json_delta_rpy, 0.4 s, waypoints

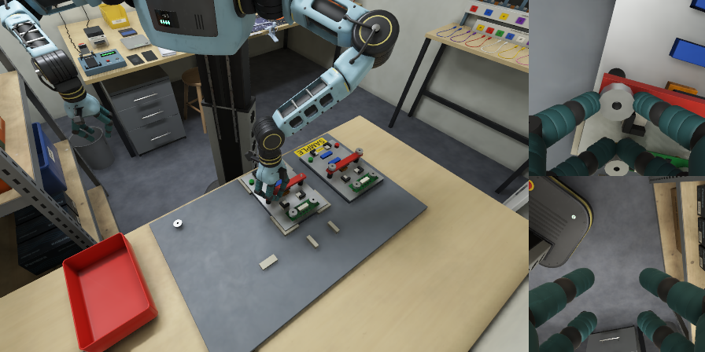R 324 -256 192, -7 -6 -100, 61 -79 0, 31, tips 19 -23 131, 19 24 131, -19 24 131, -19 -23 131. L 334 315 87, 4 8 -100, -92 40 0, 19, tips 19 18 131, 19 -18 131, -19 -8 127, -19 7 127. Base. Camera 810 428 716, -64 -19 -75, -27 96 -1

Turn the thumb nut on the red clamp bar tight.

{"right": {"position": {"x": -0.1, "y": -0.1, "z": 0.0}, "thumb": {"thumb_x": -0.2, "thumb_y": -0.8, "thumb_z": 0.1}, "index": {"index_x": 0.0, "index_y": -0.2, "index_z": 0.0}, "middle": {"middle_x": 0.0, "middle_y": -0.5, "middle_z": -0.2}, "ring": {"ring_x": 0.0, "ring_y": 0.6, "ring_z": -0.2}}, "left": {"position": {"x": 2.5, "y": -1.1, "z": 1.2}, "rotation": {"roll": 0.0, "pitch": 0.2, "yaw": -8.4}, "grip": 0.27, "thumb": {"thumb_x": 0.1, "thumb_y": 5.9, "thumb_z": 0.4}, "index": {"index_x": 0.0, "index_y": -5.7, "index_z": 0.3}, "middle": {"middle_x": 0.0, "middle_y": -7.7, "middle_z": 1.8}, "ring": {"ring_x": 0.0, "ring_y": 7.7, "ring_z": 1.8}}}
